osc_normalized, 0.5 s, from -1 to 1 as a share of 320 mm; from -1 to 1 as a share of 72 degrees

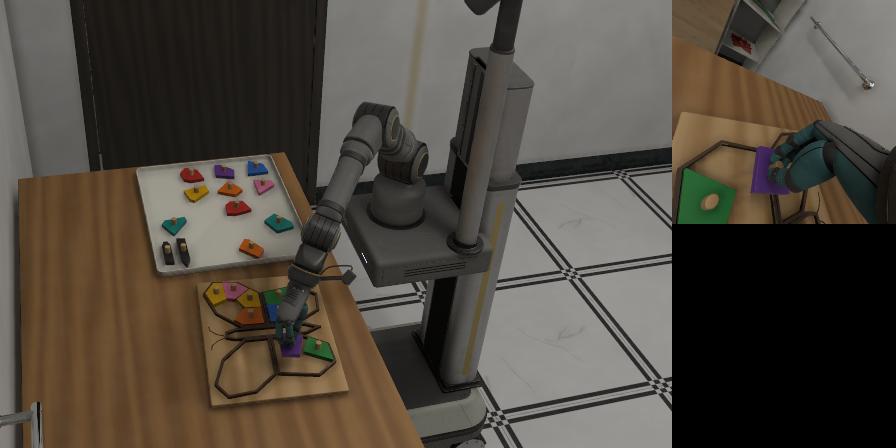R 449 450 874, 0 -1 -100, 76 65 -1, 4, tips 13 29 104, 21 45 106, 6 47 105. Base. Camera 794 1642 2053, -27 -76 -59, -96 29 6

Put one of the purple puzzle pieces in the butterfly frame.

[0.000, 0.004, -0.008, 0.002, 0.003, -0.005, 1.00, 0.004, 0.002, 0.001, 0.000, 0.000, 0.000, 0.000, 0.000, 0.000, 0.000, 0.000, 0.000]
